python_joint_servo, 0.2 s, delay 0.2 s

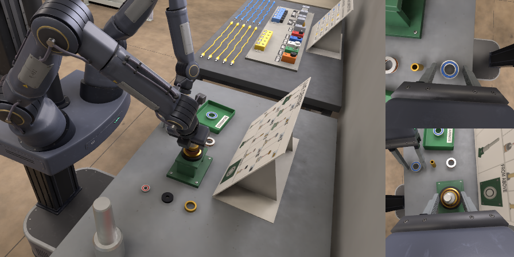R joints -19 43 -7 93 21 43 88, 497 3 115, 0 50 -87, 100 0 0, 54. L joints -6 38 -23 124 49 32 33, 360 149 17, 0 -50 -87, -100 0 0, 65. Torso joints 482. Base. Camera 715 -659 747, -25 73 -64, 92 38 8
right.servo_j([-0.324, 0.755, -0.122, 1.628, 0.373, 0.749, 1.537])
right.gripper.move(0.054)
left.servo_j([-0.111, 0.668, -0.403, 2.163, 0.859, 0.560, 0.574])
left.gripper.move(0.065)
torso.move(0.482)
base.move(0.000, 0.000, 0.000)

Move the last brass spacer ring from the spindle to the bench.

right.servo_j([-0.326, 0.755, -0.122, 1.629, 0.373, 0.749, 1.539])
right.gripper.move(0.000)
left.servo_j([-0.109, 0.668, -0.403, 2.161, 0.858, 0.562, 0.573])
